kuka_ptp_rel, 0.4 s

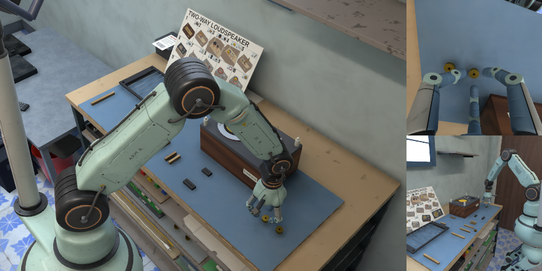R joints 26 36 105 5 34 -105, 427 -220 49, 0 0 -100, 27 96 0, 36, tips 0 -26 146, 23 13 146, -22 13 146. Torso joints 288. Base. Camera -233 -644 1115, 49 52 -70, 73 -68 0

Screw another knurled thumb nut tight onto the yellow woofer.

PTP_REL {A1 -0.05, A2 0.72, A3 -0.39, A4 0.04, A5 -0.31, A6 0.00}
GRIP(36.0)
